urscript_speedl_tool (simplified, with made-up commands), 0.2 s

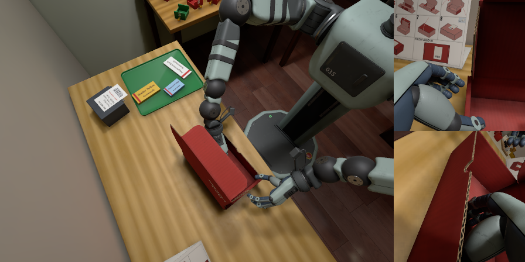R 70 745 228, 0 100 -1, 31 -1 -95, 61, tips 13 2 104, 18 77 106, 3 76 105, -11 79 102. L 163 637 82, -68 67 31, 42 2 91, 50, tips 13 -8 105, 17 -71 106, 4 -71 105, -10 -71 102. Base. Camera 759, -2 92 39, 100 3 0

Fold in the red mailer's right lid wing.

right: speedl(in_tool([0.000, 0.000, 0.000, 0.00, 0.00, 0.00]), a=5)
right: rq_move(53)
right: set_thumb([0.000, 0.000, 0.000])
right: set_index([0.000, 0.000, 0.000])
right: set_middle([0.000, 0.000, 0.000])
right: set_ring([0.000, 0.000, 0.000])
left: speedl(in_tool([0.001, 0.001, 0.001, 0.00, 0.00, 0.00]), a=5)
left: rq_move(96)
left: set_thumb([0.000, 0.000, 0.000])
left: set_index([0.000, 0.000, 0.000])
left: set_middle([0.000, 0.000, 0.000])
left: set_ring([0.000, 0.000, 0.000])
set_base([0.000, 0.000, 0.00])
